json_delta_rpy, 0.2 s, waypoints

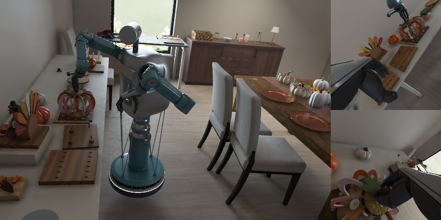R 453 -110 195, 0 0 -100, 3 -100 0, 21, tips 14 28 124, 24 64 125, 6 63 126. L 319 457 282, 0 0 -100, -82 57 0, 52, tips 15 -13 124, 24 -80 126, 7 -80 126. Base. Camera 829 1598 907, -49 -76 -43, -86 50 11

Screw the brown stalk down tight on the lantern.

{"right": {"position": {"x": -0.9, "y": 0.1, "z": 0.2}, "rotation": {"roll": 0.0, "pitch": 0.0, "yaw": 11.5}, "grip": 0.23, "thumb": {"thumb_x": 0.0, "thumb_y": -0.4, "thumb_z": -0.3}, "index": {"index_x": -0.3, "index_y": -0.4, "index_z": -0.2}, "middle": {"middle_x": 0.0, "middle_y": 0.6, "middle_z": -0.4}}, "left": {"position": {"x": 0.7, "y": 0.0, "z": 0.2}, "rotation": {"roll": -0.1, "pitch": 0.3, "yaw": -0.5}, "grip": 0.55, "thumb": {"thumb_x": 0.1, "thumb_y": 1.0, "thumb_z": 0.0}, "index": {"index_x": 0.0, "index_y": -0.1, "index_z": 0.0}}, "base": {"forward": 0.1, "left": 0.4, "turn_left": 0.0}}
